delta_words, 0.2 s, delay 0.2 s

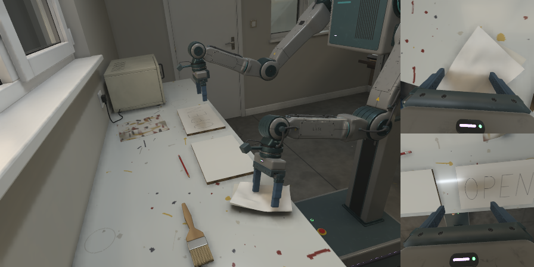R -36 381 1154, 0 100 0, -22 0 97, 110. L 137 533 590, -20 92 -34, -28 28 92, 108. Camera 565, -5 45 89, 99 11 0

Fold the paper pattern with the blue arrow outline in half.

R near 1 L down 2 tipnear 2 tipright 1 open 1
